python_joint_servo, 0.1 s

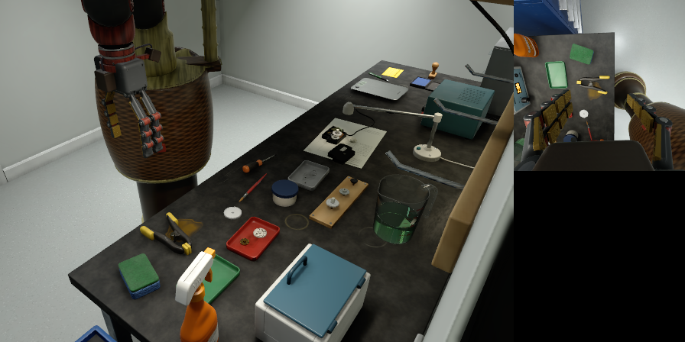R joints 0 9 18 114 0 39 44, 505 -2 1159, 0 0 -100, -70 -71 0, 106. Torso joints 400. Camera 1270 143 1589, -81 13 -57, 15 99 1
arm.servo_j([0.006, 0.163, 0.311, 1.982, 0.000, 0.680, 0.776])
arm.gripper.move(0.106)
torso.move(0.400)

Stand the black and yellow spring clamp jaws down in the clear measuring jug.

arm.servo_j([0.002, 0.164, 0.347, 2.017, -0.002, 0.610, 1.034])
